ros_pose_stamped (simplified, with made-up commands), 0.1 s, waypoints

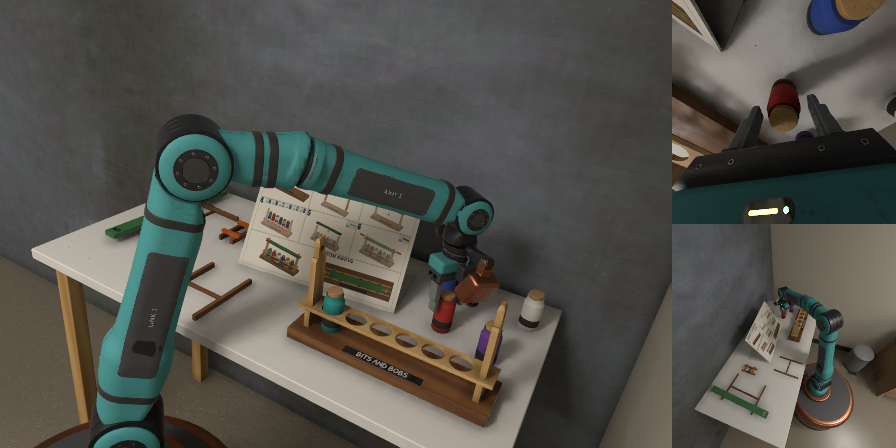R 577 -441 73, 0 0 -100, 87 -50 0, 63. Camera -428 -718 735, 78 45 -44, 54 -84 10
pose: {position: {x: 0.5772, y: -0.4406, z: 0.0728}, orientation: {x: -0.866, y: -0.501, z: 0.002, w: 0.000}}
gripper: {position: 0.0627}

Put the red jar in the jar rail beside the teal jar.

pose: {position: {x: 0.5771, y: -0.4406, z: 0.0690}, orientation: {x: -0.865, y: -0.502, z: -0.003, w: 0.004}}
